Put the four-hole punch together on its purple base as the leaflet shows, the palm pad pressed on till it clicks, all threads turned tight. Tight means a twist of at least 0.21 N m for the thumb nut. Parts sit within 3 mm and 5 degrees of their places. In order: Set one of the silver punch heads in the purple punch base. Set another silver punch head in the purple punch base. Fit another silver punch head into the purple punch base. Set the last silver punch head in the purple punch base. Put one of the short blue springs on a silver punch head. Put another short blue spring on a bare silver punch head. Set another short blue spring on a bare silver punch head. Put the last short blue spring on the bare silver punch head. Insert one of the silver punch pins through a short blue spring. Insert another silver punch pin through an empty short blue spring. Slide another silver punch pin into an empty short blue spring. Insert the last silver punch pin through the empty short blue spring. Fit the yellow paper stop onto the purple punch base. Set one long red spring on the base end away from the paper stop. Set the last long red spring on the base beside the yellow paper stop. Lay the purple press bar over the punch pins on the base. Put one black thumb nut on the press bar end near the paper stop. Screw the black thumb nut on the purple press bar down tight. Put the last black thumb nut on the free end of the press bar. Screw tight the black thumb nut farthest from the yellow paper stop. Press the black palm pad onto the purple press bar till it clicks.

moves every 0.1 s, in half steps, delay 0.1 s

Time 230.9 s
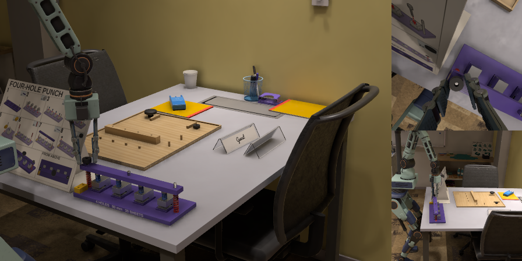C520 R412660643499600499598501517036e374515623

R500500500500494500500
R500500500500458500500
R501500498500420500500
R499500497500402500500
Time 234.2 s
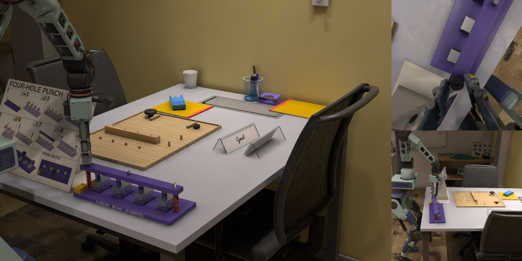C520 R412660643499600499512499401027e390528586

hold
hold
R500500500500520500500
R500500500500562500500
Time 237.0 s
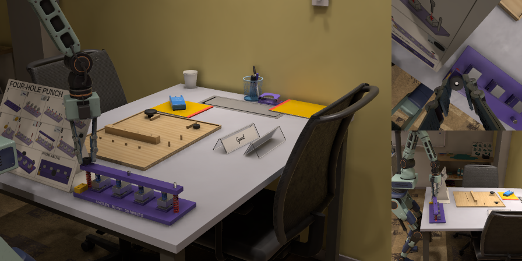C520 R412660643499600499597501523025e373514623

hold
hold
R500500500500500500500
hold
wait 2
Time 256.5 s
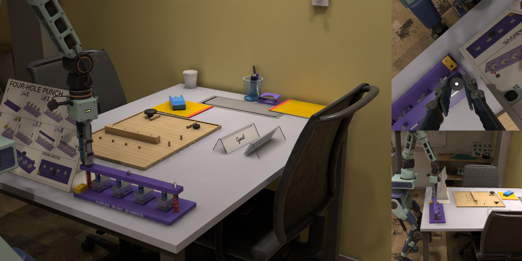C520 R412660643499600499457501590025e377515615

R501502498498604499500
R501502498498604499500e495500516
R501502498498602499500
R501502498500604500500
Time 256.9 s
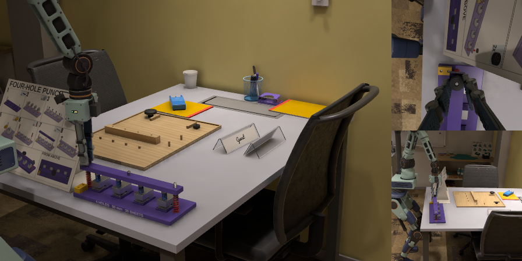C520 R412660643500600499534501594025e375515620

R501502498500602500500
R501502498498602499500
R501502498498602499500
R501502498498594499500
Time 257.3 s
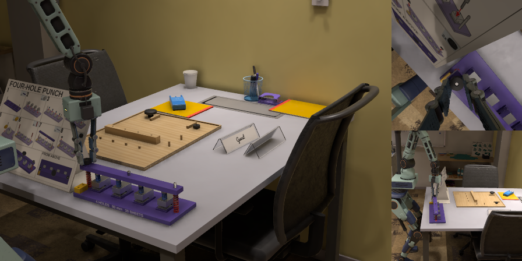C520 R412660643499600499590501543025e374515624

R501502498498560499500
hold
hold
hold
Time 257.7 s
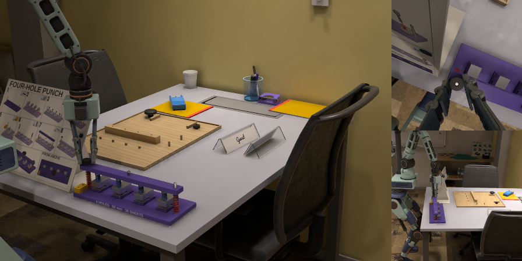C520 R412660643499600499600501508025e373515626

R500500500500500500500
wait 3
R500500500500500500511
hold
hold
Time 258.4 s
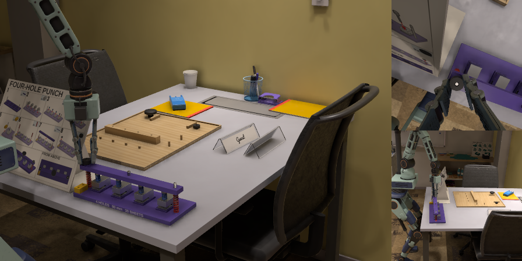C520 R412660643499600499600501507025e373515626

hold
R500500500500482500500
R501502498500442500500
R499502497500408500500
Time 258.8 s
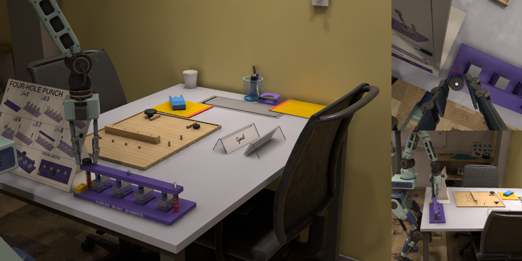C520 R412660643499600499599501513036e373515626

R499500497500398500500
R500500500500396500500
R502500501499396502500
R500500500499396502500
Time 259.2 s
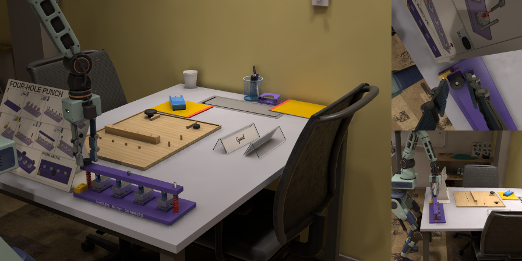C520 R412661643500600499565501576036e374515623

R500500500502396501500
R500500500502396501500
R500500500500396500500e512504474
R499500502500396500500
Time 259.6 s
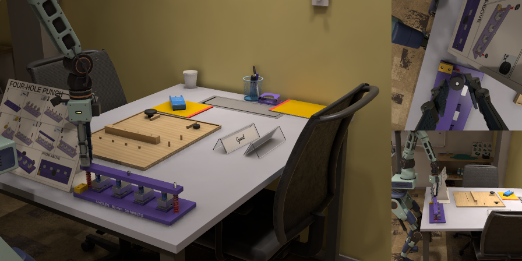C520 R412661643499600499492501600036e376515619

R500500500499396502500
R500500500499396502500
R500500500502398501500
R500500500502396501500
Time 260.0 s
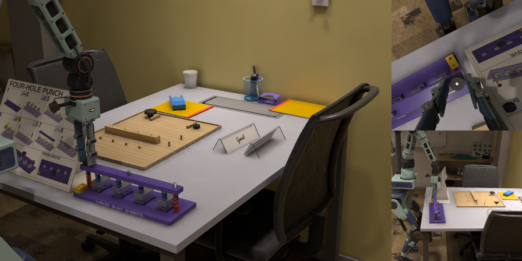C520 R413661643499600498423501564036e378516614

R500500500500398500500
R501500503500396500500
R499500502500396500500e516510465
R500500500500396500500
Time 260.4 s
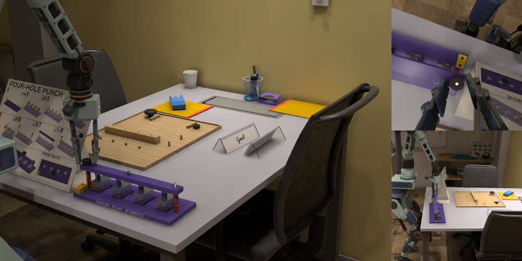C520 R412661643499600499400499491036e380517609

R500500500502396501500
R500500500500414500500
R501500498500454500500
R500500500500486500500
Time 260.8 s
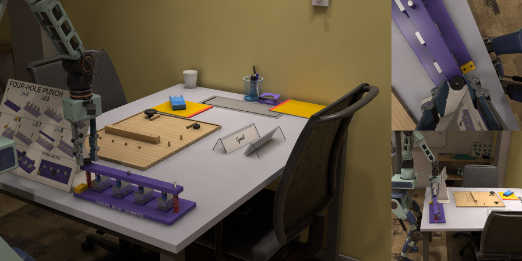C520 R413661643500600499433499426036e384520601

hold
hold
R500500500500502500481
hold
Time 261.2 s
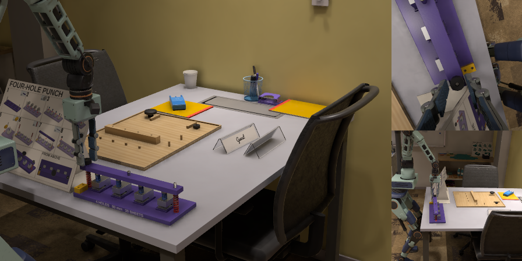C520 R413661643500600499438499422036e384520601

hold
hold
R500500500500516500500
R500500500500554500500
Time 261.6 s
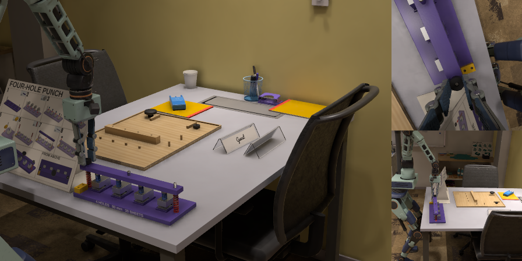C520 R412661643499600499437499422025e384520601

R500500500500586500490
R500500500500598500500
R500500500500600500500
R500502500500600500500
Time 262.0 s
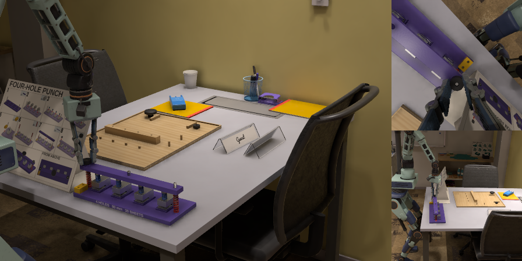C520 R412661643499600499406499467025e381518606

R500502500498600499500e490496522
R500502500498598499500
R500502500500592500500
R500502500500574500500
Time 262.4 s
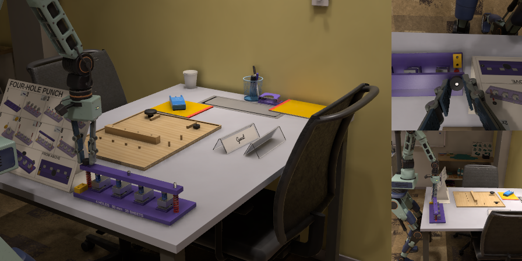C520 R412661643499600499408500540025e379516612

R500502500500560500500
R500502500500554500500
R501502498498552499500
R501502498498552499500
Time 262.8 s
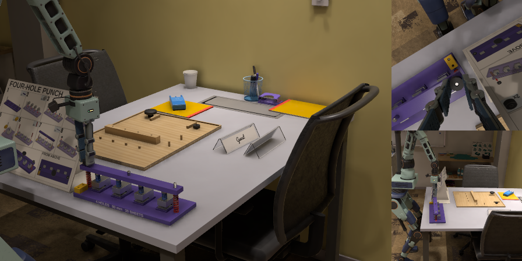C520 R412661643499600499439500579025e377516615

R501502498500552500500
R501502498500554500500
R501502498498548499500
R501502498498534499500
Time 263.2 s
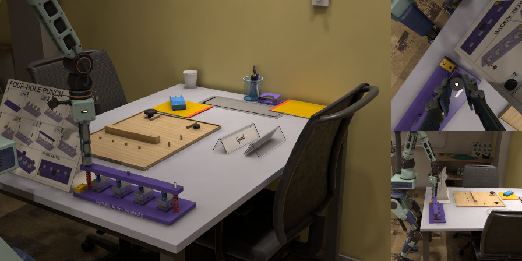C520 R412661643499600499474500597025e376515618

R500500500500490500500
hold
hold
hold
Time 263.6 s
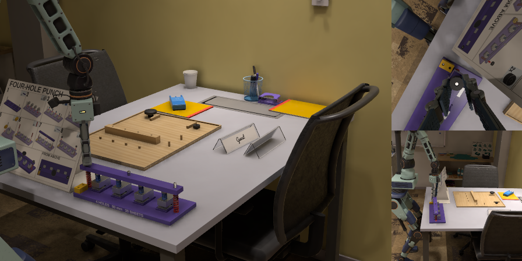C520 R412661643499600499479501598025e376515618

hold
R500500500500504500500
R500500500500510500500
R500500500500510500500
hold
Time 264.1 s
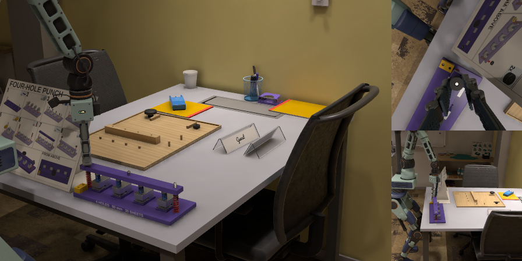C520 R412661643499600499482501598025e376515618

R500500500500504500500
hold
R500500500500504500511
hold
hold
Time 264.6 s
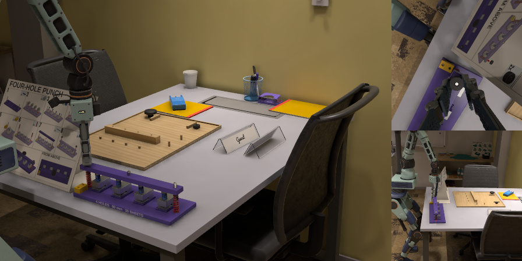C520 R412661643499600499483501599028e376515619

hold
hold
Re497500508
Re492498519
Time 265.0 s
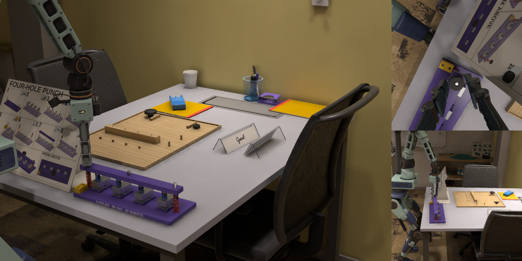C520 R412661643499600499484501599036e376515619

R500500500e490498527
Re490498527
Re491500525
R499500497e491500525
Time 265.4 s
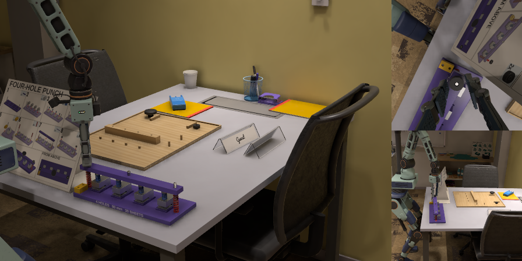C520 R412661643499600499484501599036e374515623

Re490500527
Re490502527
Re491502525
Re491502525
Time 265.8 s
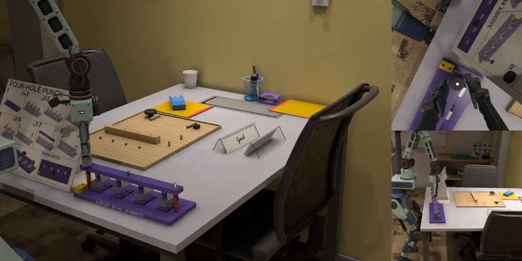C520 R412661643499600500484500599036e371515629

Re490504527
Re490504527
Re490504527
R501488498
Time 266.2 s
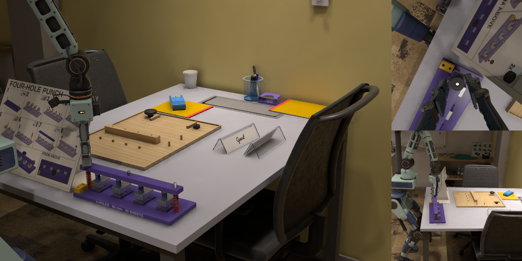C520 R412661643499600500484500599036e369515634

R501464498
R501432498
R500404500
R500386500
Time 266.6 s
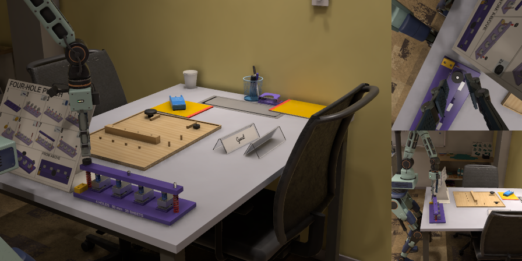C520 R412650643500600500484500599036e362512631

R502374501
R502372501
R502372501
R513388520500510500500
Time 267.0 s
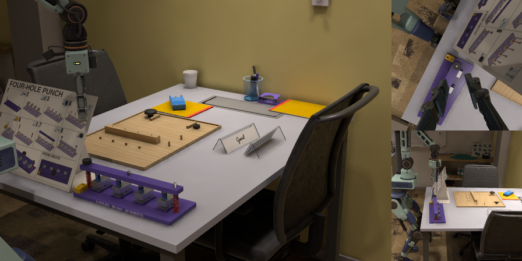C520 R413623643500600500484500599036e346509612

R534418554507528497500
R553464583512542496500
R564510600516550494500
R566542604518552495500
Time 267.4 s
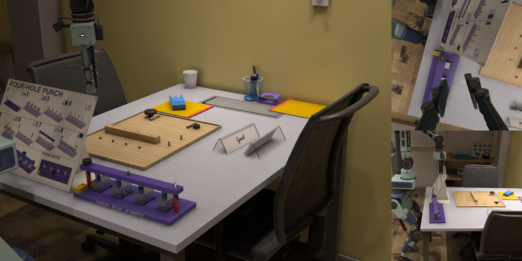C520 R421609656503600506507494600036e344509611

R564550602519552496500
R566552604522554495500
R565552605522554495500
R564552602523552498500e547528581
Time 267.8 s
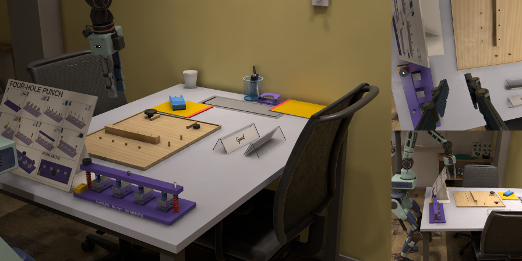C520 R435619678510598516545481587036e357511629

R566554604526552500500
R567554605526550500500
R567552605528552502500
R564552602527550503500
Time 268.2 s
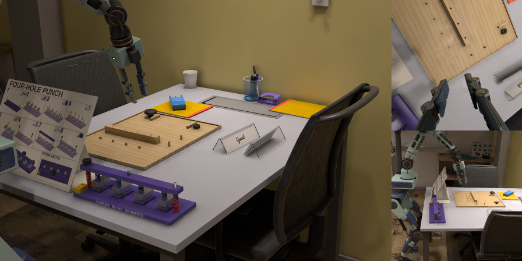C520 R449630700517595527574469560036e368518646

R565554601528550504500
R565552601529550507500
R566552604531550508500
R564552602532546509500
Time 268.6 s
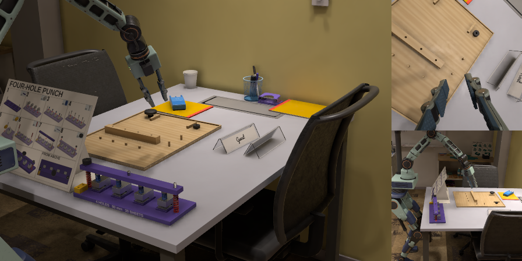C520 R463641722524590537591466523036e378531661

R567554602534546510500
R566554599533546512500
R566554604534546513500
R566554604536544514500
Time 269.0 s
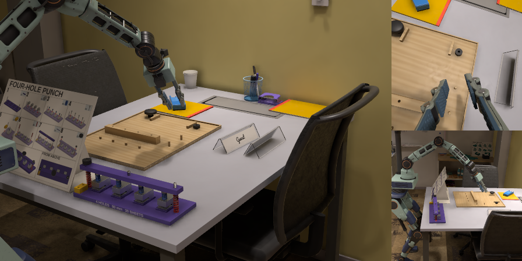C520 R477652745530583547595474484036e389548672

R567554602537544517500
R564554592535540516500
R554556579530534513500
R538554554523524508500
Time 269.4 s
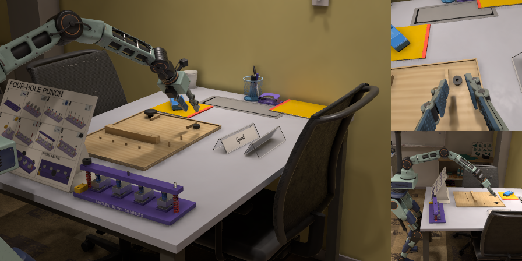C520 R490663766536575556588493452036e397572681

R518548527512512503500
R508530506
R503514499
hold
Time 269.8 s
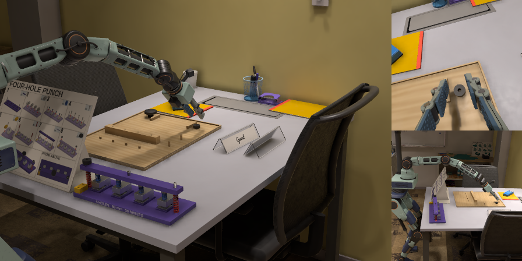C520 R494671771538572558584500445036e401588682

hold
hold
R503516499
R502532501502500501500
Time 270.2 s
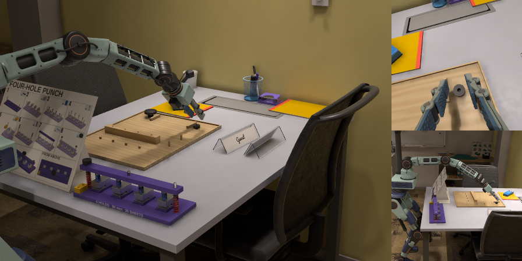C520 R494671771539571558584499445036e401588682

R504540501
R507532500503498499500
R508520496
R513508492
